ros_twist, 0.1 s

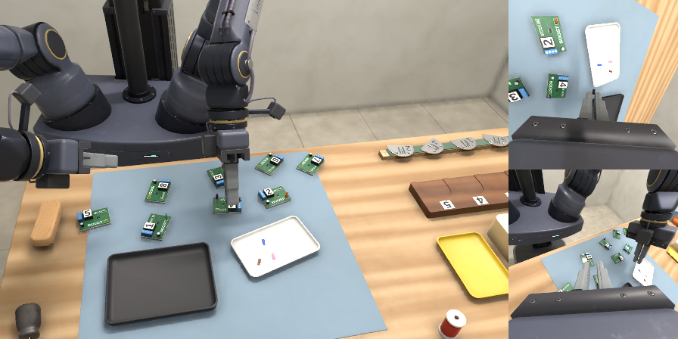R 449 54 141, -61 55 -58, 38 84 39, 13. L 461 264 76, 49 7 -87, 85 20 49, 4. Camera 1014 278 636, -75 3 -67, 1 100 4

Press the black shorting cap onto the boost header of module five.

right_twist: {linear: {x: -0.013, y: 0.012, z: -0.016}, angular: {x: 0.14, y: 0.00, z: 0.11}}
right_gripper: {position: 0.013}
left_twist: {linear: {x: -0.053, y: -0.130, z: 0.017}, angular: {x: 0.99, y: -0.01, z: -1.36}}
left_gripper: {position: 0.000}
